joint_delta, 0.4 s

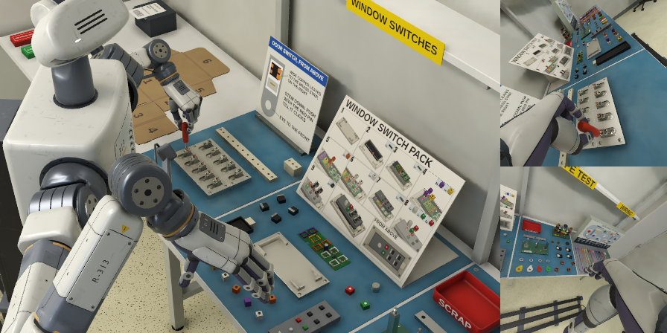R joints 16 88 38 124 98 -105 34, 349 -395 546, 0 0 -100, 100 0 0, 96, tips 15 -12 123, 21 106 124, 4 106 125, -13 107 122, -28 104 102. L joints -48 32 61 91 95 -84 -85, 160 586 103, 4 -3 -100, -81 58 -5, 5, tips 16 -32 124, 16 -59 125, 7 -45 63, -11 -43 56, -22 -42 51. Torso joints 829. Base. Camera 423 -1174 1392, -4 78 -63, 100 5 0

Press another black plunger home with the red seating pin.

R500499500500499500499500 L495500506516502498515495t503474490i505525488m500500500r500500500l500500500 B500500500
